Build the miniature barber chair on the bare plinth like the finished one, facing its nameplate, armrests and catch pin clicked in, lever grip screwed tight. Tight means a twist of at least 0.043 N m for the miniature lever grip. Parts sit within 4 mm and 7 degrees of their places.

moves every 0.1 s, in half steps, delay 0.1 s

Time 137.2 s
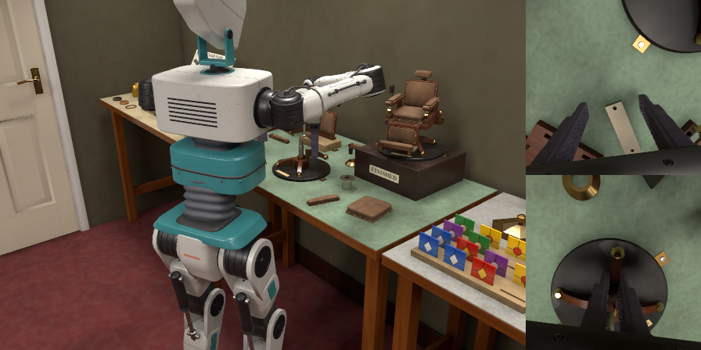C524 R549676688502600500484500401013e584591625 L499679732500600500485500401076e426612717

R502506501
R503506500
R503506500
R503504500
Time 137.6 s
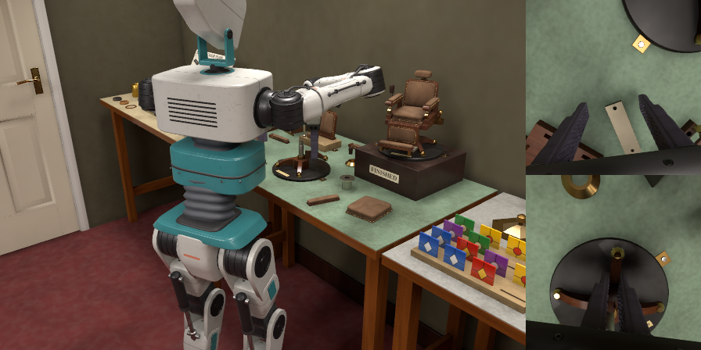C524 R549678688501600500484500401013e584592625 L499680733500600500485500401076e426612717

hold
R501502498
R501502498
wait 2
R503504500
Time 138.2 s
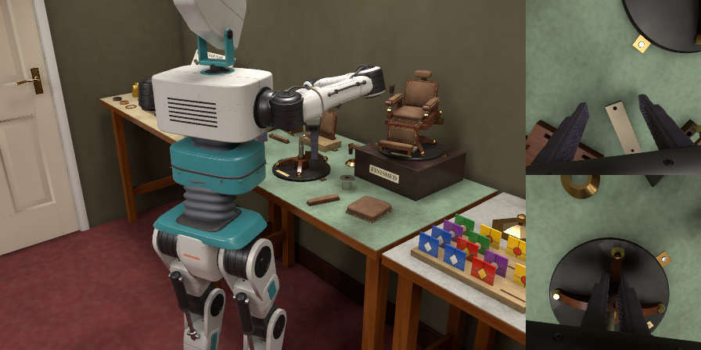C524 R549678688502600500484500401013e584592625 L499679733500600500485500401076e426612717

R503508500
R501510498
R501510498
R501510498
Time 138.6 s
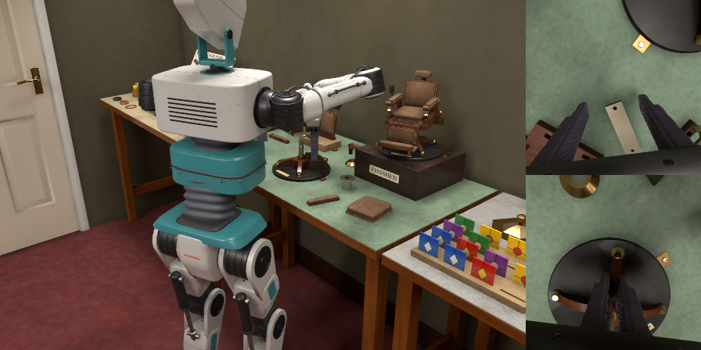C524 R549680688502600500484500401013e584593625 L499680733500600500485500401076e426612717

R501512498
R501512498
R501510498
R501510498
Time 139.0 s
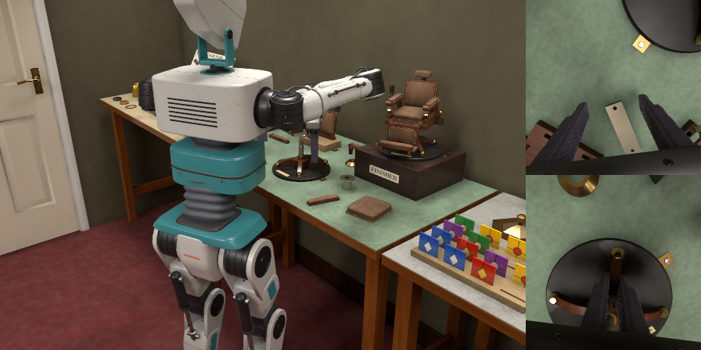C524 R549682688502600500484500401013e584594625 L499680733500600500485500401076e426612717

R501512498
R501512498
R501512498
R501512498
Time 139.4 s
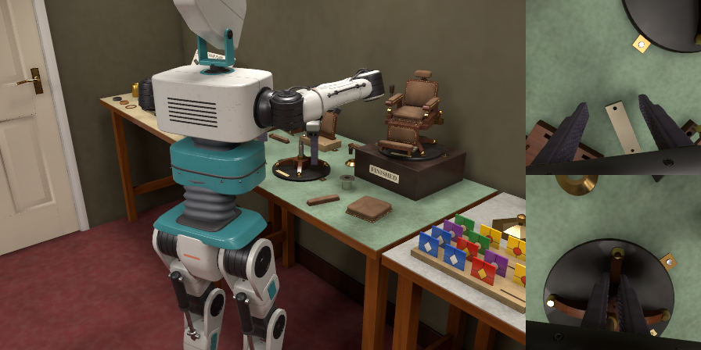C524 R549684688502600500484500401013e584595626 L499680733500600500485500401076e426612717

R501512498
R501508498
hold
hold
R500500500500500500500
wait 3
R500500500500500500519
hold
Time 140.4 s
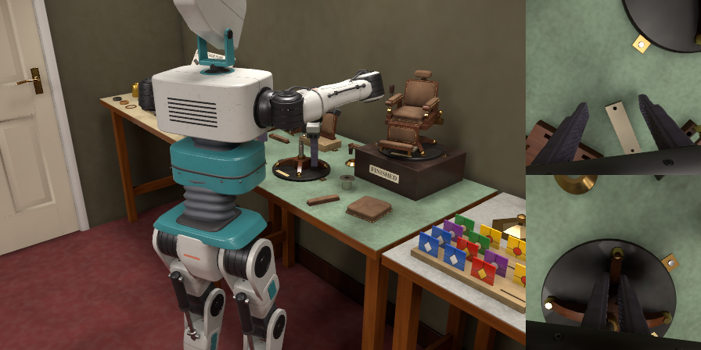C524 R549685688502600500484500401013e583596626 L499680733500600500485500401076e426612717

hold
hold
hold
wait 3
R500488500
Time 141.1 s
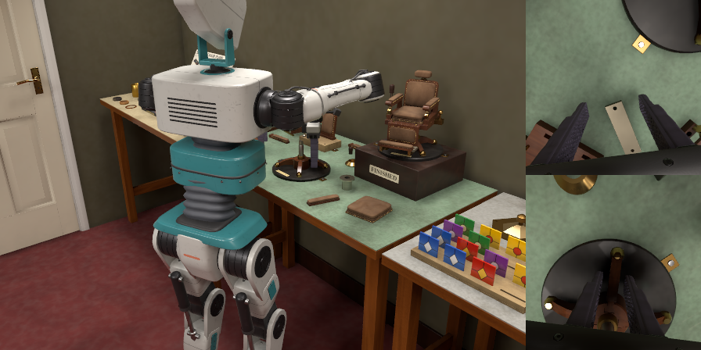C524 R549685688502600500484500401032e583596626 L499679733500600500485500401076e426612717

R501474498
R501458498
R509450502500498500521
R541460514
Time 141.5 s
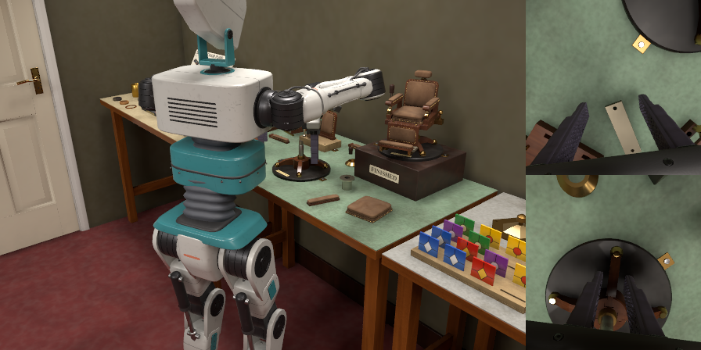C524 R549680688502600500484501401032e584594625 L499679733500600500485500401076e426612717

R577476527500500500540
R594500532499500502540
R599518533500500503536
R599528533
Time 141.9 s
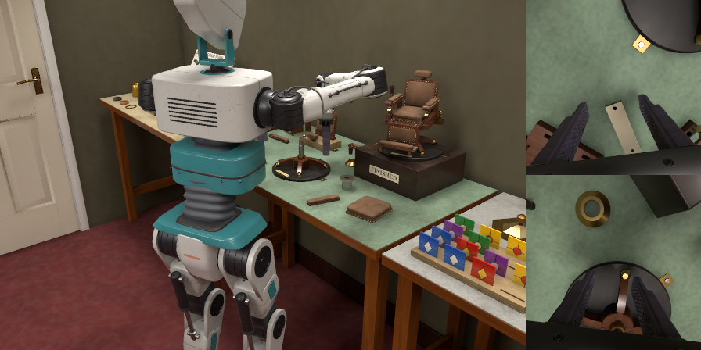C524 R563675693501600500485500401066e585593623 L499679732500600500485500401076e426612717

R596528533
R577522527
R555516519
R530508511501500498500
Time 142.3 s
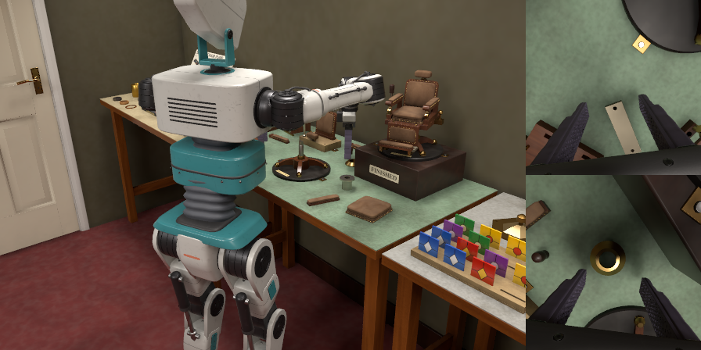C524 R583680699499600500485500401081e584598626 L499680733500600500485500401076e426612717

hold
hold
hold
hold
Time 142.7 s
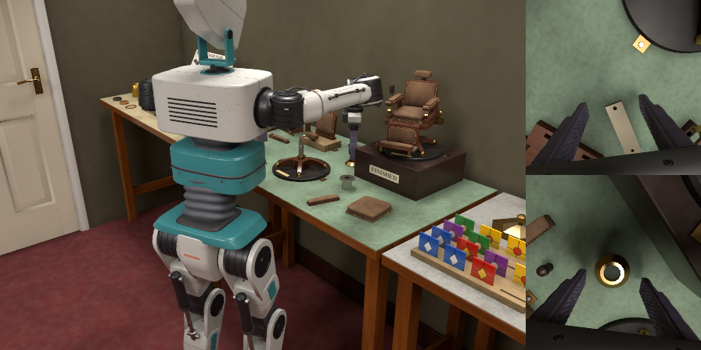C524 R586681700500600500485500401081e583599627 L499679733500600500485500401076e426612717

hold
R503504503
R507506504
R505512504
R502520501
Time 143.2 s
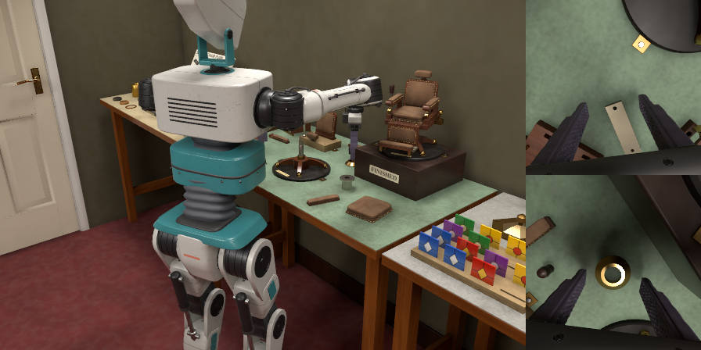C524 R587682701500600500485500401081e583600627 L499679733500600500485500401076e426612717

R500530500
R500534500
R500530500
R500522500
